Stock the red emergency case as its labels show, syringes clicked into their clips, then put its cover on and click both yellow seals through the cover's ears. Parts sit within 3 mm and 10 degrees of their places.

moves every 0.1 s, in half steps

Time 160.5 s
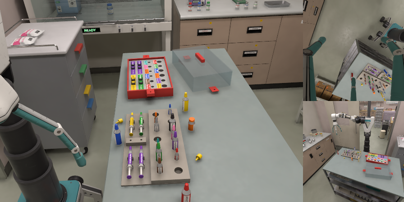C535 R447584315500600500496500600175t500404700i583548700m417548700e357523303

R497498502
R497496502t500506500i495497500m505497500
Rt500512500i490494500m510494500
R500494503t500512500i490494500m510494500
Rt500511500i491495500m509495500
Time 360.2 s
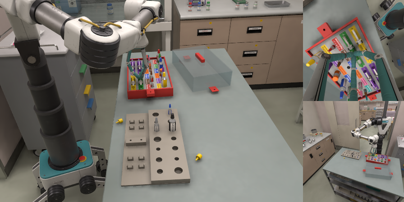C535 R485642505500600501444499583000t500494698i507502700m498502698e464569418

R497486510t500487501i510507500m486507501
R497480522t500486501m486507501
R497480535t500492501
R496488541t500498500
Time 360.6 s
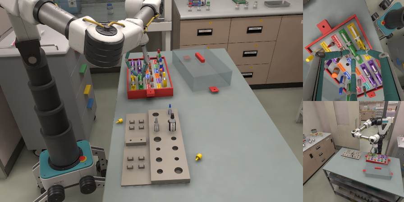C535 R485640508500600501444499583025t500480700i516509700m483509699e465569421

R498500542i501501500
R499512534
R497524522
R497530510
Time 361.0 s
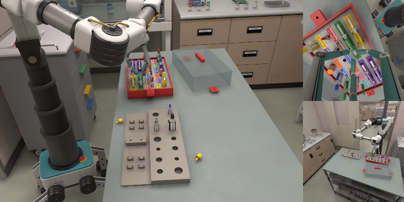C535 R485643514500600501444499583026t500481699i517510700m483509699e468572426

R497524502
hold
hold
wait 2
Rt500504500i495497500m504498500
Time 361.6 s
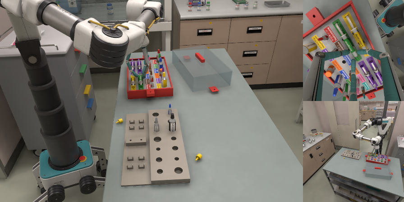C535 R485645514500600501444499583026t500481699i517510700m483509699e468573426

hold
Rt500505500i495497500m504498500
Rt500505500i500500499m504498500
Rt500505500i500500499m504498500
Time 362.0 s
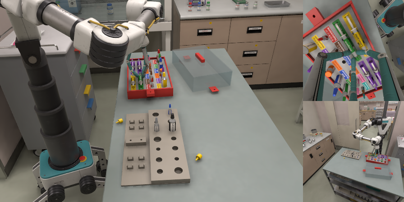C535 R485645514500600501444499583017t500486699i514508700m488507699e467573426

Rt500505500m504498500
Rt500505500m504498500
Rt500506500m504498500
Rt500506500m500500501
Rt500507499m499500500
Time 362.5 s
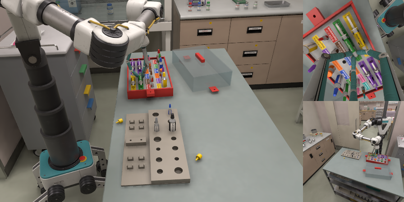C535 R485645514500600501444499583011t500492701i515509700m491505700e467573426

Rt500505498i496498499m504498498
Ri496497499m505497498
R495496504t500505498i495497499
R495490504
Rm504498499
R494490502
